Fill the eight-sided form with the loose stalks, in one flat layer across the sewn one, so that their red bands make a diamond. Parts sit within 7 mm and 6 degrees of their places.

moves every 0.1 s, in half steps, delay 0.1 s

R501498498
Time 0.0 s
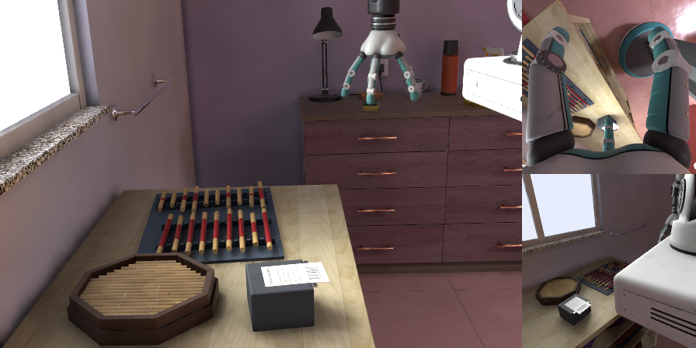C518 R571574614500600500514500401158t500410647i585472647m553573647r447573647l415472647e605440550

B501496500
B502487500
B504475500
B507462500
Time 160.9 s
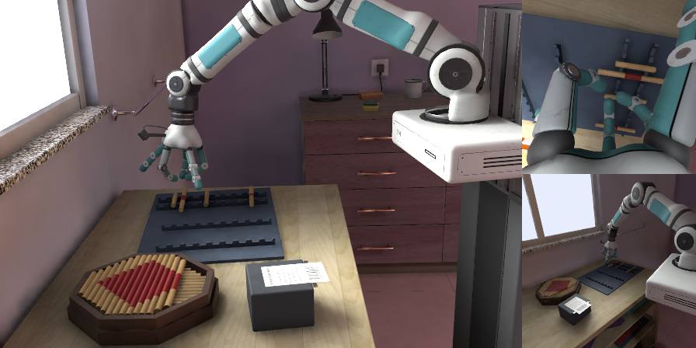C518 R442628620489599491568514572022t500481632i612464629m511516632r489515632l387463629e532512601

R494528594493558496500
R494540577493558496500
R497546547493556496500
R501540519493552496500
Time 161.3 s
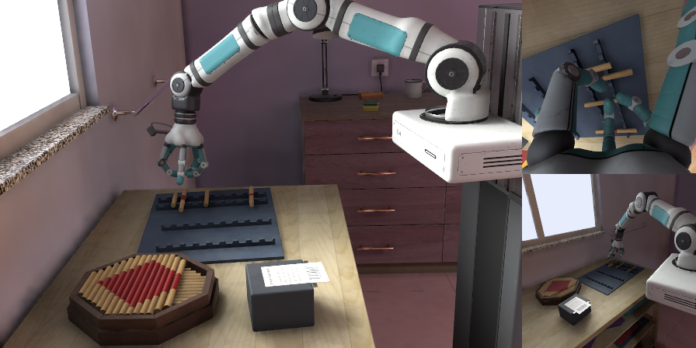C518 R440634643489599490594514531022t500481632i612464629m511516632r489515632l387463629e530524612

R501524502497534497500
hold
hold
hold
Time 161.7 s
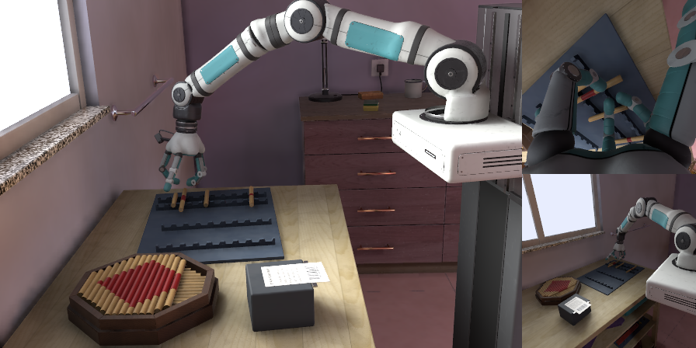C518 R440640646489599489599512505022t500481632i612464629m511516632r489515632l387463629e528529614

hold
R502498499500500500500
R504498495
hold
hold
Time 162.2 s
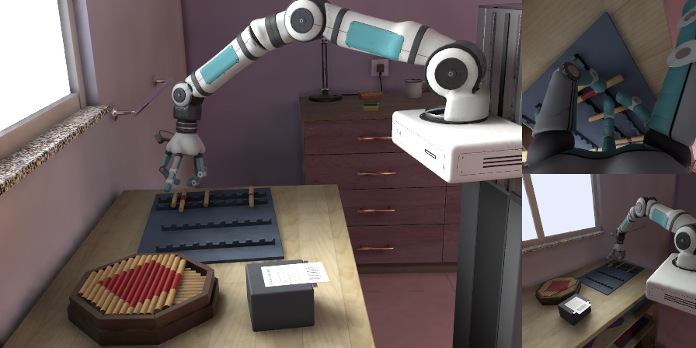C518 R440640645489599489599512506022t500481632i612464629m511516632r489515632l387463629e528529613

hold
R502510501
R502522499
R502526499
R501520498
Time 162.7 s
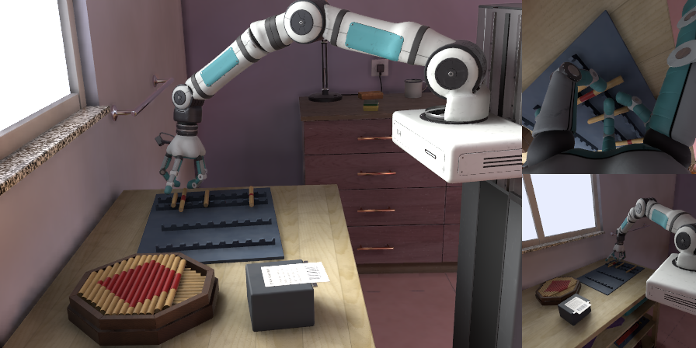C518 R440642645489599489599512506022t500481632i612464629m511516632r489515632l387463629e528530614

R502512499
R502508499
hold
hold
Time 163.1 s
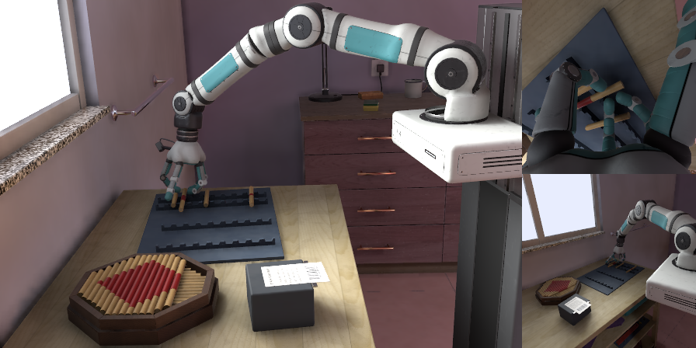C518 R440646645489599489599512506022t500481632i612464629m511516632r489515632l387463629e527533614

Rt500502500m499499500r501499500
Rt500505500m497496500r503496500
hold
Rt500505500m497496500r503496500
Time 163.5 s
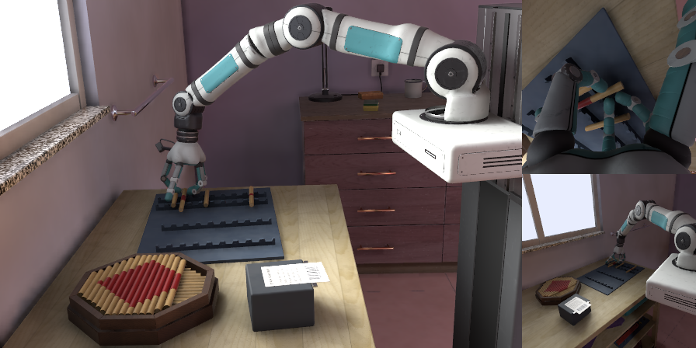C518 R440646645489599489599512506017t500484632i612464629m510514633r490514632l387463629e527533614

Rt500501500m500499500r500499500
Rt500503498i497501503m499498498r501498498l502501502
Ri495502504m499498498r501498498l505502504
R502492499t500503498i494502505r502497498l507502506
